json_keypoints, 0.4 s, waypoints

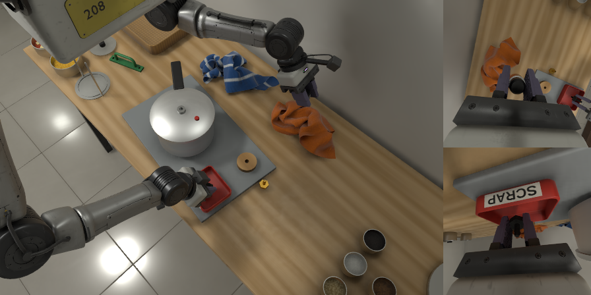R 239 -19 58, 12 55 -83, -98 21 0, 23. L 300 300 227, 54 5 -84, 10 -100 0, 27. Base. Camera 536 -231 959, -35 32 -88, 71 71 -2
{"right": {"points": [224.7, -84.9, 157.6, 260.3, -23.7, 58.4, 218.4, -14.6, 58.2]}, "left": {"points": [234.5, 293.0, 327.6, 302.0, 276.3, 227.0, 297.4, 322.8, 227.1]}, "base": [0.0, 0.0, 0.000]}

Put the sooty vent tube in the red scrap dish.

{"right": {"points": [224.8, -85.4, 138.5, 250.2, -20.4, 40.4, 230.7, -16.0, 40.3]}, "left": {"points": [234.7, 293.3, 327.9, 301.0, 289.8, 227.5, 299.0, 309.9, 227.5]}}
